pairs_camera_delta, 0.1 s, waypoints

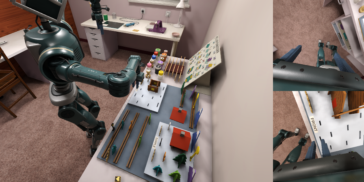R -7 -35 934, 1 71 71, 91 29 -30, 19. L -282 -477 1038, 0 71 71, 41 65 -64, 110. Base. Camera 1601, 0 -71 -71

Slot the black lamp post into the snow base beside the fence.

R: position x=-33 y=+49 z=-51 rotation rx=-0.4 ry=+1.3 rz=+1.7 | L: position x=+0 y=+0 z=+0 rotation rx=+0.1 ry=+0.0 rz=+0.0 | base forward=+0 left=+0 turn_left=+0.0
